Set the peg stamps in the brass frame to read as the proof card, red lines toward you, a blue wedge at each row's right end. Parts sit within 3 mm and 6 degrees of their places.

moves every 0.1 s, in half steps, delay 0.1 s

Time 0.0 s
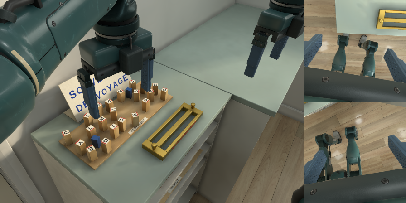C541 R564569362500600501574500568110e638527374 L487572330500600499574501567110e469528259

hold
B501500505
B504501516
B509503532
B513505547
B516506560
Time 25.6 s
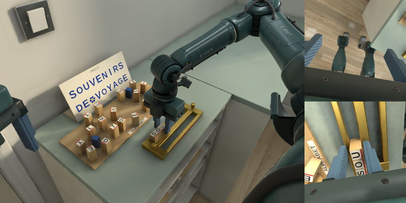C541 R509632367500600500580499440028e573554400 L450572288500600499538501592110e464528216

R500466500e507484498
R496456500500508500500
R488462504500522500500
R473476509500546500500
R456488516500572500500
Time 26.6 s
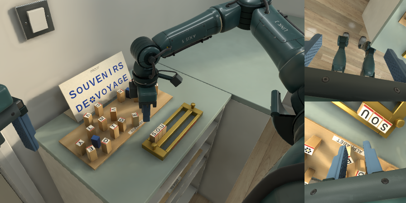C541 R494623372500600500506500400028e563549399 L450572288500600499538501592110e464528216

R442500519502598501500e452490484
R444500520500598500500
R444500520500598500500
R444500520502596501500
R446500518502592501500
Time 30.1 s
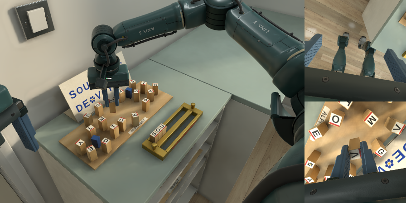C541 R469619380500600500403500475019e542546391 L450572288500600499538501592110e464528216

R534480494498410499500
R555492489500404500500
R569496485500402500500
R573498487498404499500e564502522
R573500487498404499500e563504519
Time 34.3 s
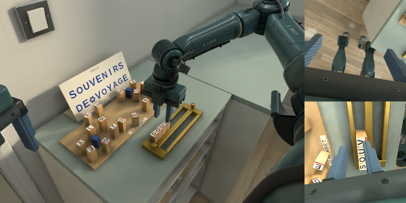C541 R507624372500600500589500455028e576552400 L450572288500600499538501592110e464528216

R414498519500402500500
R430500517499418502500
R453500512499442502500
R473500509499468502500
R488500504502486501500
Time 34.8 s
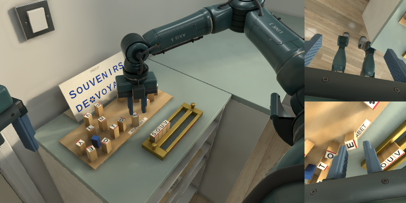C541 R488623376500600500596500529028e559551398 L450572288500600499538501592110e464528216

hold
hold
hold
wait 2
R502500501
hold
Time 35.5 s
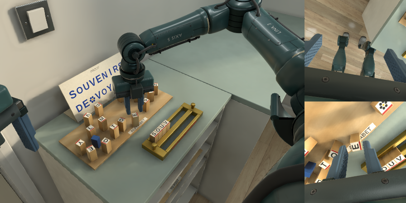C541 R487623377500600500594500534028e558551398 L450572288500600499538501592110e464528216

hold
hold
R500508500e498496499
R503516499498502499500e496498499
R501524498
R500528500
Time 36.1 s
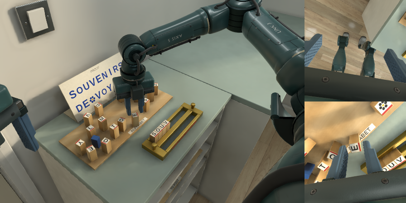C541 R487624377500600500594500534028e558550398 L450572288500600499538501592110e464528216

R500524500
R500516500
R500508500
hold
hold
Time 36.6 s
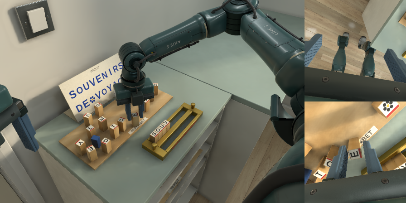C541 R487630377500600500594500534028e557552397 L450572288500600499538501592110e464528216

R500500500500500500487
hold
hold
hold
R500496500
R500476500502500501496
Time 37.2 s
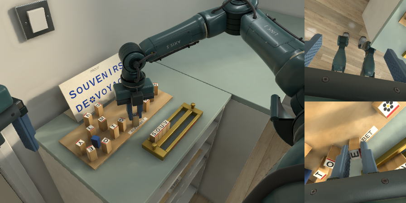C541 R487630377500600500594500534019e557552398 L450572288500600499538501592110e464528216

R500454500
R500442500500510500500
R503444499498524499500
R515458499500546500500
R535476498500564500500
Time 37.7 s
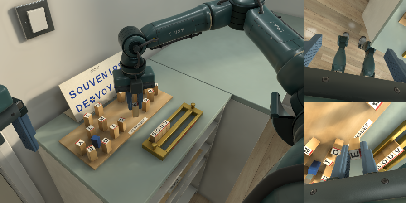C541 R488617377500600500598500522019e559549398 L450572288500600499538501592110e464528216

R565488498500574500500e562496510
R589494497501574498500
R598500496501572498500
R592508494499566497500
R570514496498550499500
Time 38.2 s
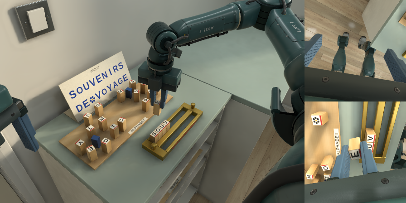C541 R508615376500600500590501457019e577550400 L450572288500600499538501592110e464528216

R546516498500532500500
R522510499501516498500
hold
hold
R500508500500500500500
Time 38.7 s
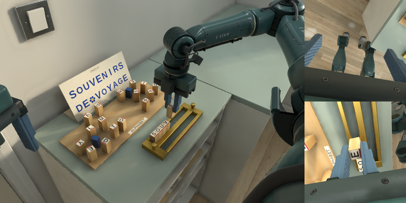C541 R516618376500600500580500440019e587555400 L450572288500600499538501592110e464528216

R501518503
R501532503
R500542500
R498544499
R498538499
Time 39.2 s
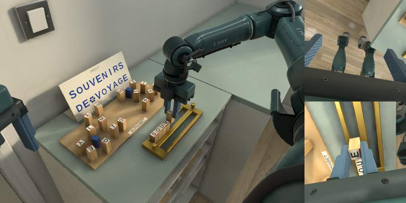C541 R516625376500600500580500440019e587556400 L450572288500600499538501592110e464528216

R497530497
R496524494500500500505
R497516497
R498508499
R500504500
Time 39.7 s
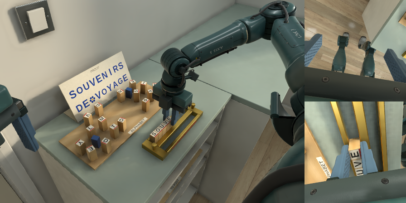C541 R515632375501600500580499440019e584557400 L450572288500600499538501592110e464528216

hold
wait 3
R500502500500500500510
R500502500500500500506
hold
hold
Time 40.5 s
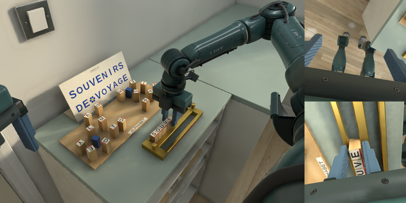C541 R515632375500600500580500440025e584557400 L450572288500600499538501592110e464528216

R500488500
R500466500e509488499
R499456504500508500500e507486498
R497464507500524500500
R494478517500548500500
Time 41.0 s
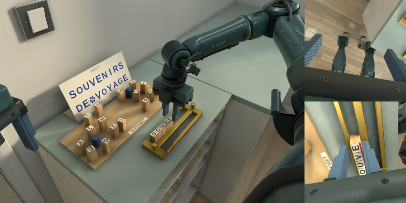C541 R515625376500600500577500436025e585555400 L450572288500600499538501592110e464528216

R491488529500576500500
R491494535501596498500
R489498536501600498500
R489500536503602499500e494496500
R489500536502602501500e498494499
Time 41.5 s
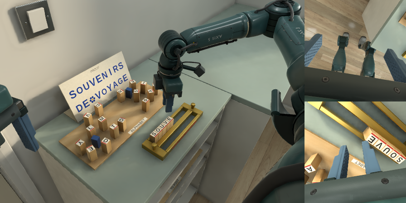C541 R513623384500600499512499401025e586555400 L450572288500600499538501592110e464528216

R488500538502602501500e494496500
R488500538500602500500e496500500
R489500536501602498500e489496500
R489500536501602498500e489496500
R489500536503602499500e489496500
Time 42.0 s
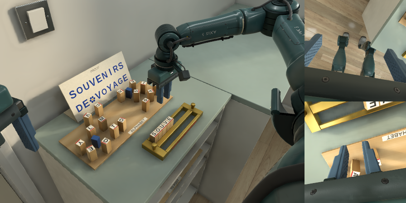C541 R510623394500600500427500432025e584554400 L450572288500600499538501592110e464528216

R490500537503602499500e489496500
R489500536500602500500
R489500536500602500500
R490502537501600498500
R489500536503600499500
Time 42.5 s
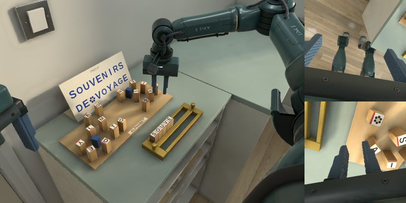C541 R507623403500600499402500519025e582554400 L450572288500600499538501592110e464528216

R489500536503602499500
R489500536500602500500e483494500
R489500536500600500500e481490499
R489500534501596498500e484490498
R491498529501580498500
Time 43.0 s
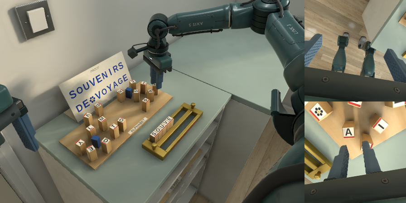C541 R504623413500600500456500590025e578553400 L450572288500600499538501592110e464528216

R494500521500556500500
R498500512502532501500
R498500506502514501500
hold
hold
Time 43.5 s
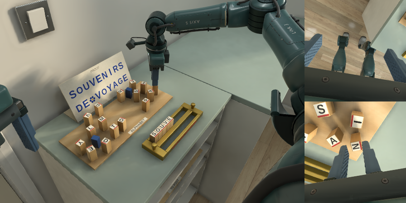C541 R502623417500600500492500600025e575552400 L450572288500600499538501592110e464528216

hold
R500508500500500500500
R499518502500502500500
R499526504
R499528502
R500522500
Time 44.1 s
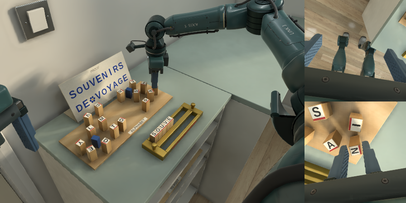C541 R502627417500600500492500600025e574553400 L450572288500600499538501592110e464528216

R500516500
R500508500
hold
hold
R500500500500500500490
hold
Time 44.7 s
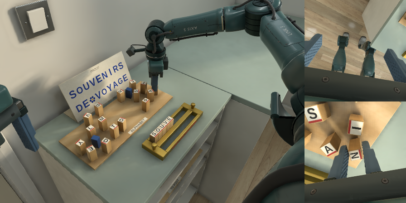C541 R502630417500600500492500600025e574554400 L450572288500600499538501592110e464528216

hold
hold
R500496500
R500476500
R500454500500498500500
R500442500500486500500
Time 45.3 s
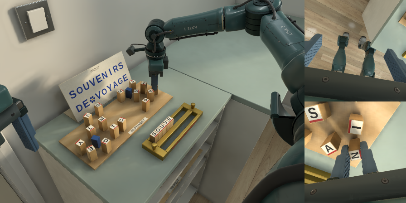C541 R502628417500600500492500600019e574554400 L450572288500600499538501592110e464528216

R501444498498466499500
R502458494498438499500
R504474489500412500500e509492499
R508488478500400500500e515496499
R514494467499398502500e523502500
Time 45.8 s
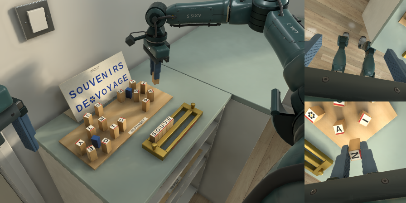C541 R503616416500600500451500587019e576551400 L450572288500600499538501592110e464528216

R518498464499400502500e523502500
R516500463499398502500e523506500
R516500463500398500500e517506500
R516500463500398500500
R516500463498398499500
